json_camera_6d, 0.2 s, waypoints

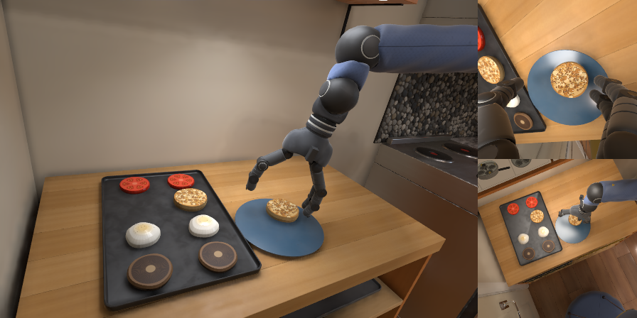R 101 87 671, -40 83 40, 92 38 12, 129, tips 0 -75 176, 15 78 177, -15 75 177. Base. Camera 1282, 14 -90 -41
{"arm": {"position": [0.101, 0.087, 0.671], "rotation": [0.053, -0.411, 0.910, 0.917, 0.382, 0.119], "gripper": 0.129, "thumb": [0.000, -0.075, 0.176], "index": [0.015, 0.078, 0.177], "middle": [-0.015, 0.075, 0.177]}, "base": [0.000, 0.000, 0.000]}

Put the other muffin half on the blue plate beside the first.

{"arm": {"position": [0.103, 0.078, 0.666], "rotation": [0.052, -0.406, 0.912, 0.902, 0.411, 0.132], "gripper": 0.125, "thumb": [0.000, -0.075, 0.177], "index": [0.015, 0.074, 0.179], "middle": [-0.015, 0.073, 0.178]}, "base": [0.000, 0.000, 0.001]}
